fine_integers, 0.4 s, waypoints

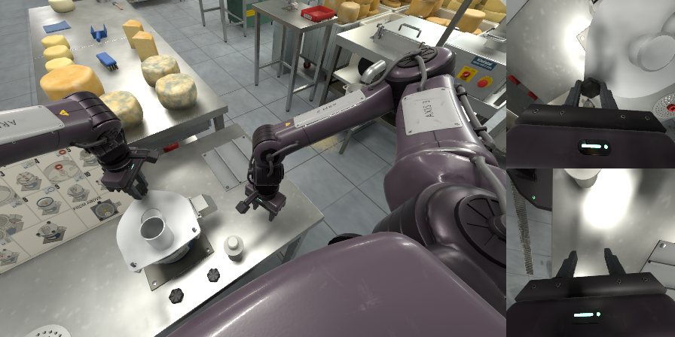R 364 -244 82, 0 0 -100, 95 31 0, 52. L 573 41 181, 0 0 -100, -79 62 0, 33. Base. Camera 120 -43 709, 51 -34 -79, -55 -84 0
36369,-24438,8208,-18504,-25365,12,5183,57299,4141,18142,-13762,28238,4,3313,0,0,0

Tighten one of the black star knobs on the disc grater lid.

36361,-24443,8212,-18507,-25367,17,5183,57193,4056,18186,-13124,28554,18,4712,16,1,-2
